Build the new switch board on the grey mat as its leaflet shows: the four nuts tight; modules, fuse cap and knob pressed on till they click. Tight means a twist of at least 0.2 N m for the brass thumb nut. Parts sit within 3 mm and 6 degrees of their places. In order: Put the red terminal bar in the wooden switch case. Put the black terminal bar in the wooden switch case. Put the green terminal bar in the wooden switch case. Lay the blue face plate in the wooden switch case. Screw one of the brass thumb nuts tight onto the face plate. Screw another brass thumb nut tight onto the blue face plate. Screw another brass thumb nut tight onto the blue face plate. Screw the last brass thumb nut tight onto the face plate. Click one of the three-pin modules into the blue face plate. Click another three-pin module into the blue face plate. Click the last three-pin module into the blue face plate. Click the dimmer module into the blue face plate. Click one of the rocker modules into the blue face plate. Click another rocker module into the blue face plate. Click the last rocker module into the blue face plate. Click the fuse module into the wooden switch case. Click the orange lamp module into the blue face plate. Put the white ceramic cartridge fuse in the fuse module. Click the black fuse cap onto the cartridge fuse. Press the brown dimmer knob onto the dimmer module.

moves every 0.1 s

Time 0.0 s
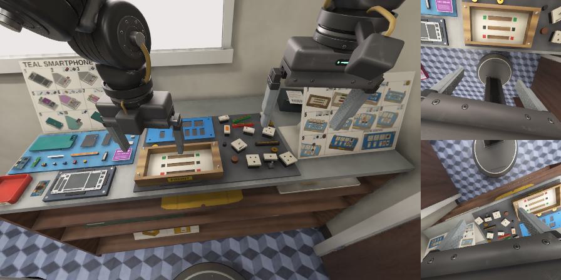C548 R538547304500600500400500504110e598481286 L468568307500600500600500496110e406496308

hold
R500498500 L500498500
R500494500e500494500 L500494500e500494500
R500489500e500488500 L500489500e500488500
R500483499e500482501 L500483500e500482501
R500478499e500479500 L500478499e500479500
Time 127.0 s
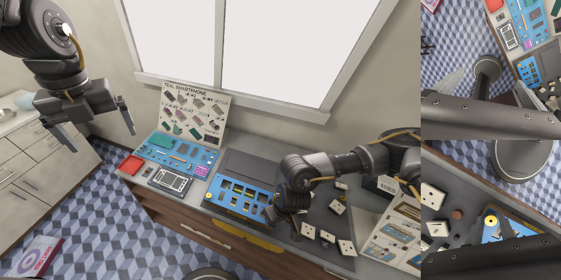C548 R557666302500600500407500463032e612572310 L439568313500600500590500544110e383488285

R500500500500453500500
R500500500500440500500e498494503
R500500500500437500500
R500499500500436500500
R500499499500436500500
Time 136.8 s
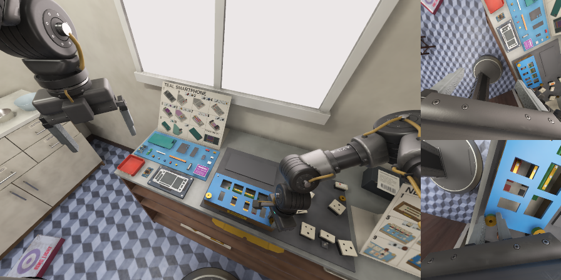C548 R557666302500600500495500600022e608564314 L439568313500600500590500544110e383488285

R500500500500563500500
R500500500500564500500
R500500500500563500500e500502499
R500500500500563500500
R500500500500564500500
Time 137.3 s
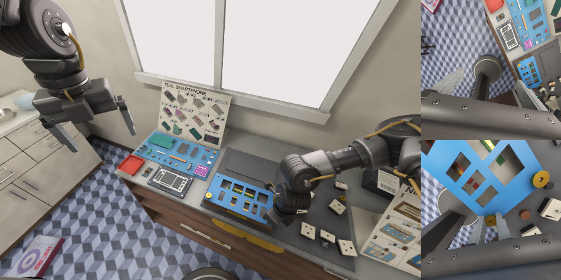C548 R557666302500600500580500560022e609566313 L439568313500600500590500544110e383488285

R500500500500564500500
R500500500500563500500
R500500500500563500500e500502499
R500500500500563500500
R500500500500563500500
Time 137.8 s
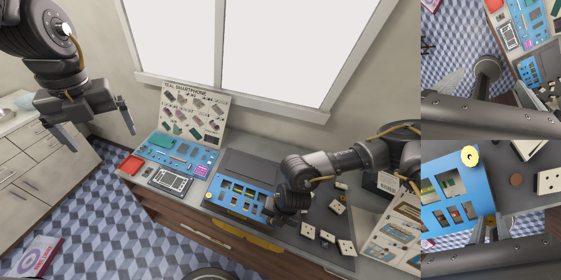C548 R557666302500600500591500458022e610568312 L439568313500600500590500544110e383488285

R500500500500563500500
R500500500500564500500
R500500500500564500500e499501500
R500500500500563500500
R500500500500563500500
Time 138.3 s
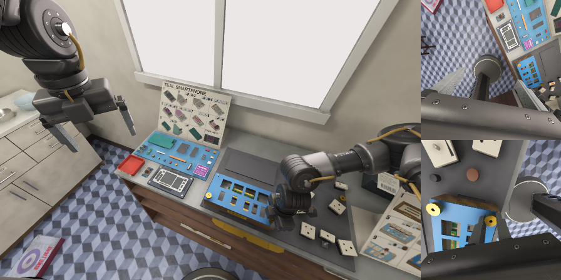C548 R558666302500600500495500400022e611570311 L439568313500600500590500544110e383488285

R500500500500564500500
R500500500500563500500
R500500500500563500500e500503499
R500500500500560500500
R500500500500544500500
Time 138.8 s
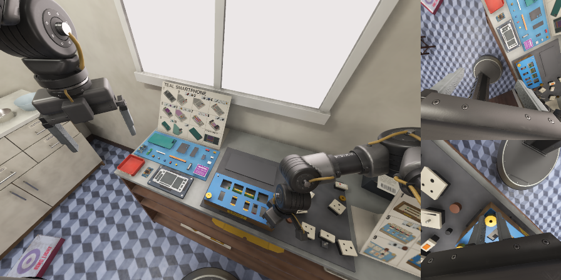C548 R558666302500600500412500453022e612572310 L439568313500600500590500544110e383488285

R500500500500525500515
R500500500500510500509
hold
hold
R499500500500496500500
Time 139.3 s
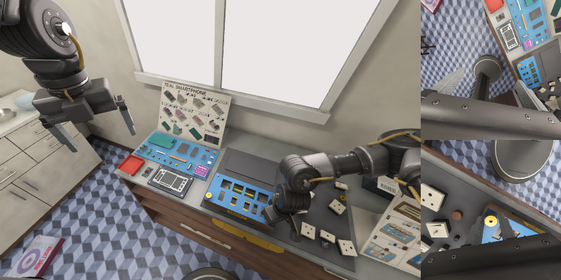C548 R558666302500600500406500466031e612573310 L439568313500600500590500544110e383488285

R500500500500477500500
R500500500500454500500e499496502
R500500500500440500500
R500500500500437500500
R500500499500438500500e498495502
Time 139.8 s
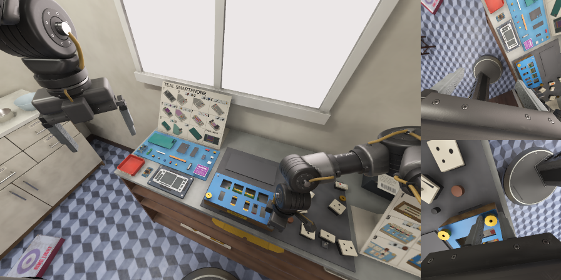C548 R557666302500600500461500408031e612571310 L439567313500600500590500544110e383488285

R500500499500437500500
R500499500500437500500
R500499500500437500500
R500500500500437500500e498494503
R500500500500437500500
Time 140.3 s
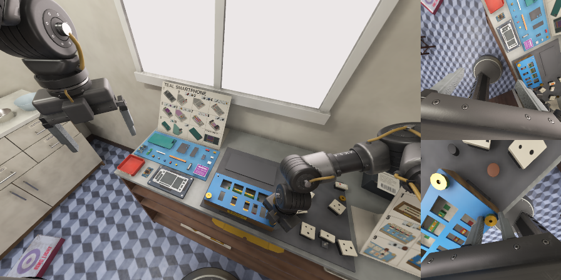C548 R557667302500600500562500421031e611569311 L439568313500600500590500544110e383488285

R500500500500437500500
R500500500500437500500
R500500500500437500500
R500500500500437500500e496495503
R500500500500437500500
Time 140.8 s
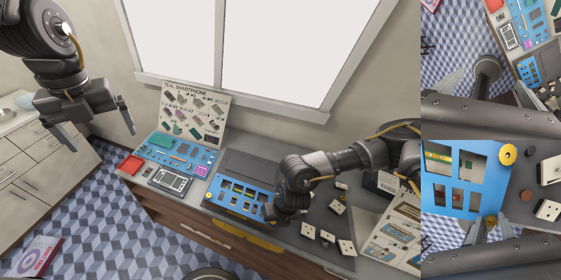C548 R557666302500600500599500516031e610568312 L439567313500600500590500544110e383488285

R500500500500437500500
R500500499500437500500
R500499500500437500500e497494503
R500499500500437500500
R500500500500437500500
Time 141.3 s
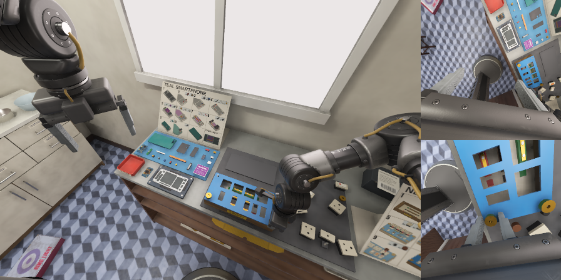C548 R557666302500600500543500590031e608565314 L439567313500600500590500544110e383488285

R500500499500438500500e498496502
R500500500500440500500
R500500500500456500500
R500500500500475500483
hold
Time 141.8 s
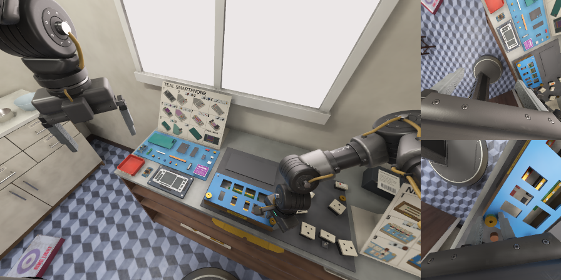C548 R557666302500600500462500593031e607564314 L439567313500600500590500544110e383488285

hold
R500500500500500500500
hold
hold
R500500500500524500500
R500500500500548500500e502502499
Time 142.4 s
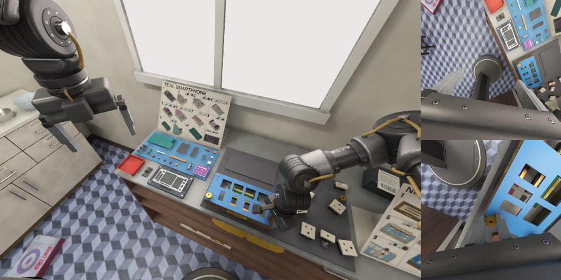C548 R557666302500600500478500598022e608564314 L439567313500600500590500544110e383488285

R500500500500563500500
R500500500500564501500e503501498
R500500500500564501500
R500500500500564500500
R500500500500564500500
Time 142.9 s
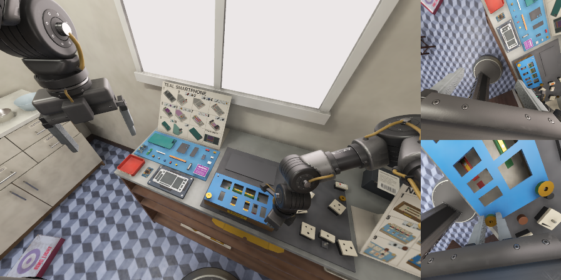C548 R557667302500600500576500565022e609566313 L439568313500600500590500544110e383488285

R500500499500564500500
R500500499500564500500e502504498
R500500499500564500500
R500500499500564500500
R500500499500565500500e502504498
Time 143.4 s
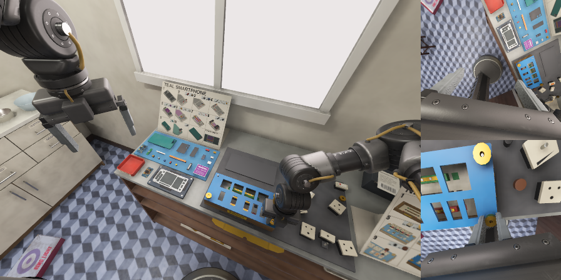C548 R558667302500600500596500473022e610568312 L439568313500600500590500544110e383488285

R499500499500564500500
R499500499500563500500
R499500499500564500500e501505498
R499500500500565500500
R499500500500564500500e501502499
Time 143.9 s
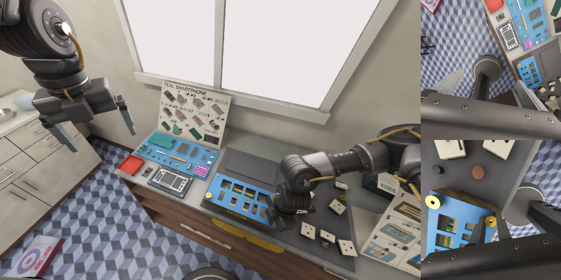C548 R558667302500600500510500401022e611570311 L439567313500600500590500544110e383488285

R499500500500564500500
R499500500500564500500
R499500500500561500500
R499500500500544500500e499501500
R499500500500526500500
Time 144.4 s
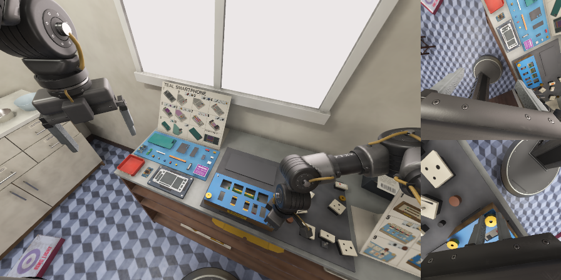C548 R557667302500600500427500432022e612572310 L439568313500600500590500544110e383488285

R499500500500516500500
R499500500500514500500
R499500500500510500500
hold
hold
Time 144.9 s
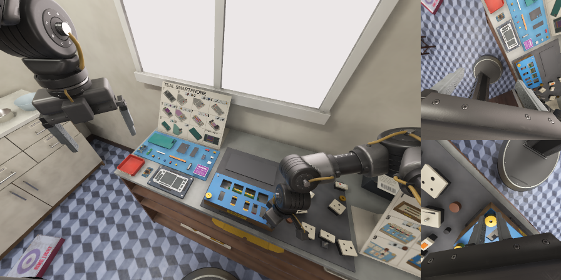C548 R557667302500600500418500443023e612572310 L439568313500600500590500544110e383488285

R499500500500501500514
R499500500500501500511
hold
R500500500
hold
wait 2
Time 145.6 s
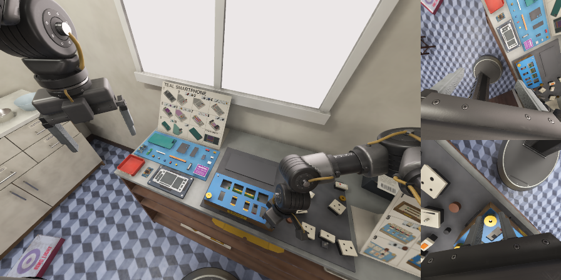C548 R557667302500600500417500444034e612572310 L439568313500600500590500544110e383488285

hold
R500492500
R501483500500499500500
R505470502500495500500e506473503
R511463505500488500505e510459502
R522470509500477500500e518460494
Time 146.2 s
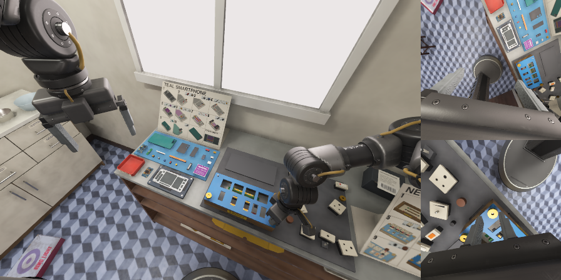C548 R559656303500600500421500438034e614562311 L439568313500600500590500544110e383488285

R531485513500467500500
R540499517500457500500
R545506520500451500500
R549510521500447500500e533496471
R549510521500447500500
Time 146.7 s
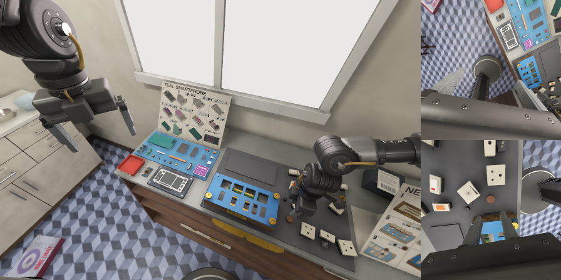C548 R578655311500600500481500402039e629556300 L439568313500600500590500544110e383488285

R549510522500445500500
R549510522500444500500
R550510522501443500500
R551510522501444500500e510495488
R552511522501443500500e506493493
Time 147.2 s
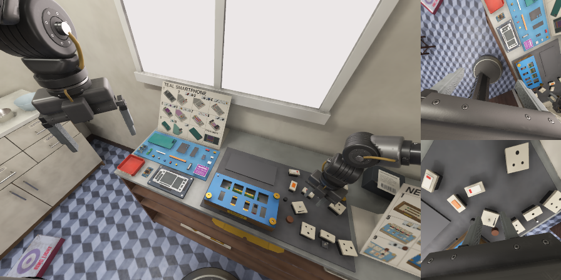C548 R602660322499600499568500427039e639554290 L439567313500600500590500544110e383488285

R552510524501442500500e503495497
R551510523501442500500e503503496
R549509522501445500500e503512496
R547509517500451499500e502515495
R544508510500462499500e503514493
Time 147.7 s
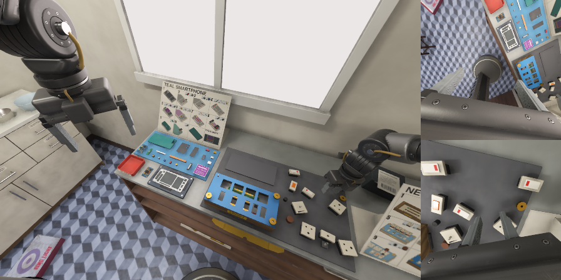C548 R627665333500600499599500511039e640557288 L439568313500600500590500544110e383488285

R541505501501475500500e506507492
R538503493501488500500
R531503490
R519508491
R508509496
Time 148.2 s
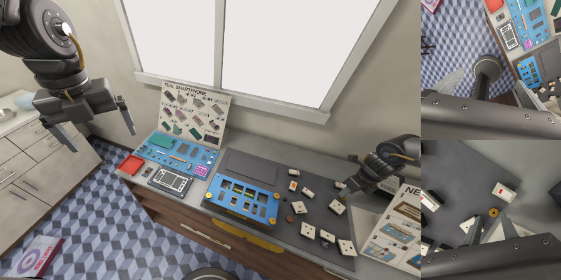C548 R644668332500600500594500533039e643559284 L439568313500600500590500544110e383488285

R501506500
hold
R499500500
hold
hold
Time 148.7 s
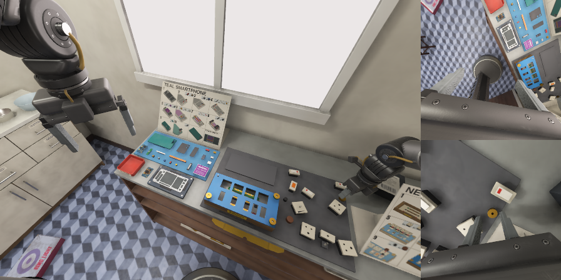C548 R644669332500600500594500533039e643560284 L439568313500600500590500544110e383488285

hold
R501504500500497500500
R502509500500494500500
R502515499500491500500
R502519499500491500500e496515502
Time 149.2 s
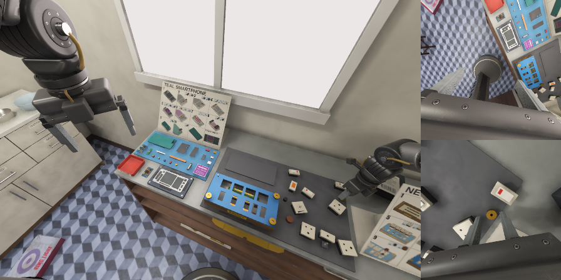C548 R645672331500600500592500539039e642562285 L439568313500600500590500544110e383488285

R502519498500494500500e496515502
R501515499e497513501
R500508500
hold
hold
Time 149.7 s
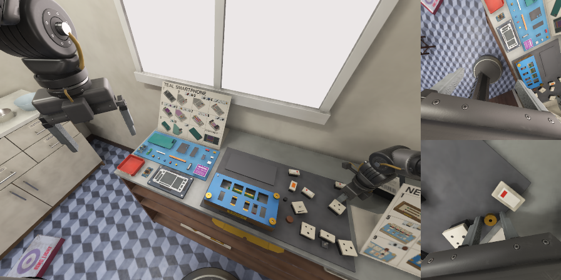C548 R645679331500600500590500544039e641567285 L439567313500600500590500544110e383488285

R499499500500500500477
hold
hold
hold
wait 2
R500492500
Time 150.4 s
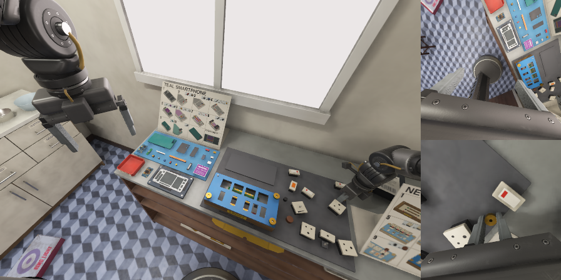C548 R645678331500600500590500544024e641567285 L439567313500600500590500544110e383488285

R498483500500499500500
R490472502500496500500
R479468503500493500500
R459473507500487500500
R443484509499482500500
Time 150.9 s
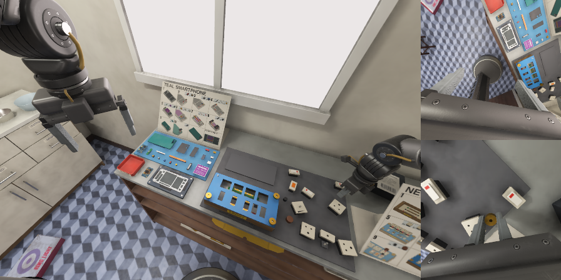C548 R637667332500600501585500552024e643559284 L439567313500600500590500544110e383488285

R431493512499478500500
R428496514500478500500
R425498513500477500500e470498535
R424498512500476500500e464498538
R425497512500476500500
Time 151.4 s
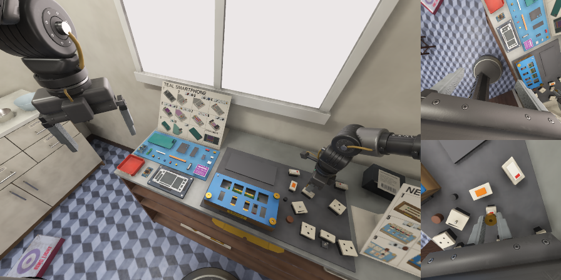C548 R602665338501600500559500581024e630557299 L439567313500600500590500544110e383488285

R425497512500477501500
R425498512500477501500
R424498512500476500500
R426497513500476500500
R425497512500476500500
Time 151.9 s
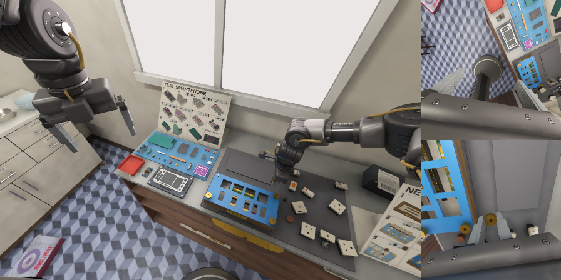C548 R565664343500600500523500597024e606559315 L439567313500600500590500544110e383488285

R425497512500477500500e433498526
R426498512500477500500
R426497513500477500500
R426497513500477501500
R433497511500479501500
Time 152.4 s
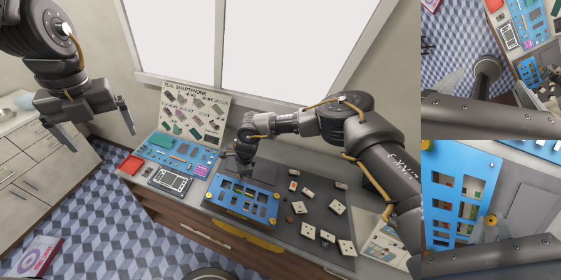C548 R528663349500600500483500599024e572559324 L439568313500600500590500544110e383488285

R443498509501482500500
R459499506501487500500
R473499504501492500500
R489499502500496501500
R496499501
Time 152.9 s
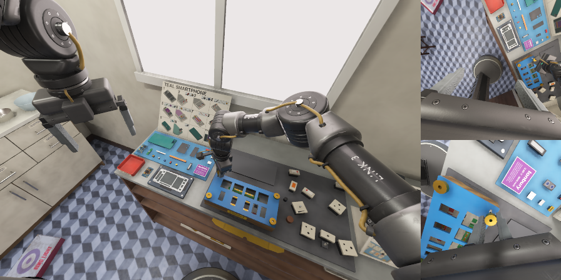C548 R509662352500600500463500593024e553559324 L439568313500600500590500544110e384488285

hold
R501500500
hold
R498501499
R495501498
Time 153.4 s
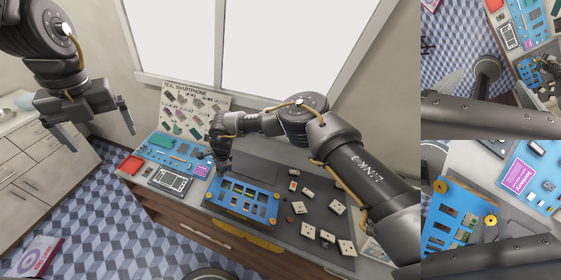C548 R509662352499600500463500593024e553559324 L439568313500600500590500544110e383488285

R494503498
R496504499
R498505499
R500504500
R501504500
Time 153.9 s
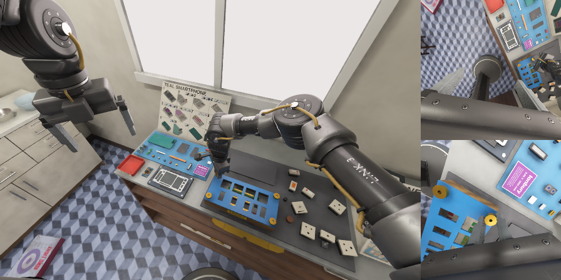C548 R507664352500600500463500593024e551561323 L439568313500600500590500544110e383488285

R501506500
R501507500
hold
hold
hold
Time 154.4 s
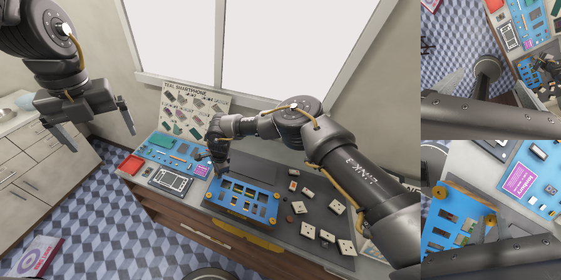C548 R507664352499600500463500593024e551562323 L439568313500600500590500544110e384488285

R502504500500500499500
R500501500500500500490
R500499500501504500500
R500499500500525500500
R500499500500548500500
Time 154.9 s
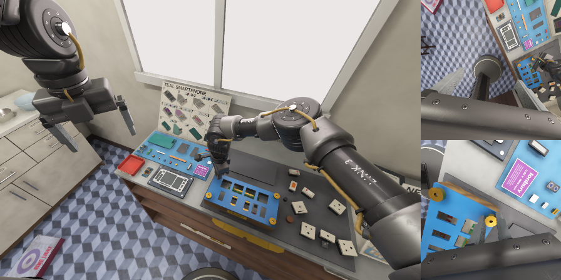C548 R507666352500600500474500597022e551563323 L439568313500600500590500544110e384488285

R500499500500562500500
R500499500500565500500
R500499500500566500500
R500499499500567500500
R500499499500565500500
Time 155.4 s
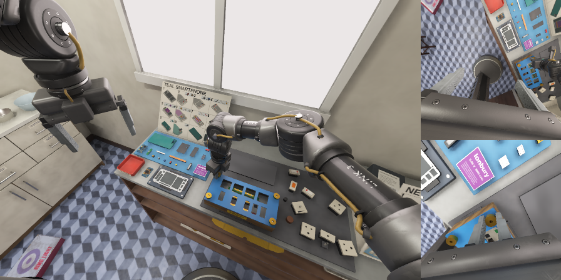C548 R507666352500600500565500576022e554571322 L439568313500600500590500544110e383488285

R500499499499566500500
R500499499499566500500e500508498
R500499499500566500500e499503500
R499500499500566500500e500500500
R499500499500566500500e499500500
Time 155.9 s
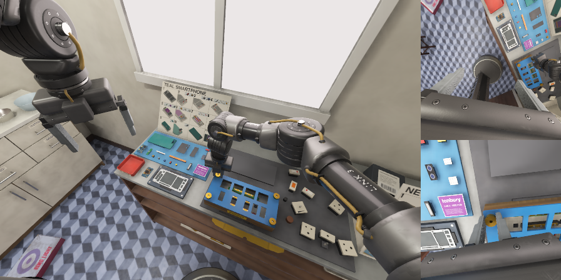C548 R508666352500600500593500464022e554575321 L439568313500600500590500544110e383488285

R499500499500566500500e498498501
R499500499500565500500e500499500
R499500499499566500500e499501500
R499500500499566500500e499501499
R499500500500566500500e499500500
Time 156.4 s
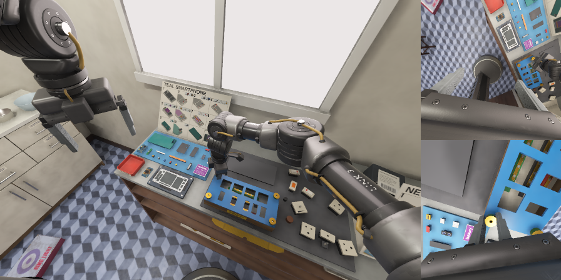C548 R508666352500600500507500400022e554575321 L439567313500600500590500544110e383488285

R499500500500566500500e501500499
R499500500500566500500e499500500
R499500500500566500500e499500500
R499500501500566500500e500501499
R499500501500563500500e500501499
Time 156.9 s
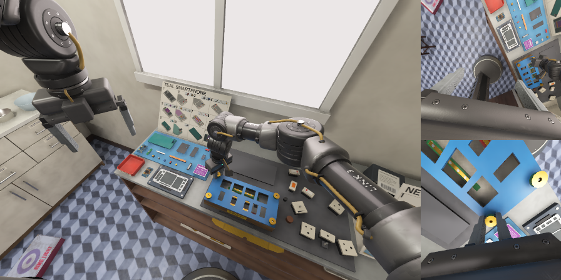C548 R508666351500600500414500449022e554575321 L439567313500600500590500544110e383488285

R499500501500546500500
R499500501500526500515
R499500501500510500509
hold
R500500500500500500500
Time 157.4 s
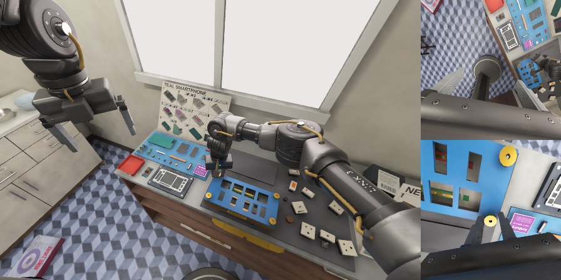C548 R507666352500600500400500492031e554576321 L439568313500600500590500544110e383488285

R500500500500496500500
R501500500500475500500
R500499500500452500500
R500499500500437500500e499483503
R500500500500434500500
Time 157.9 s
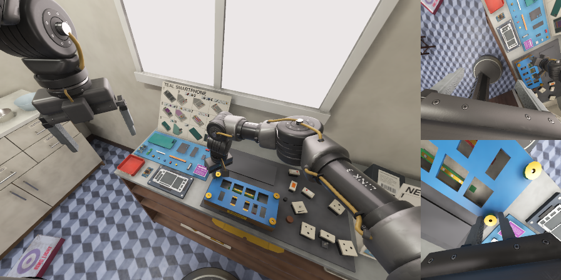C548 R507666352500600500412500453031e553573321 L439567313500600500590500544110e383488285

R500500500500434500500
R500500499500434501500
R500499499500434501500
R501499500500434500500e494481502
R500500500500434500500
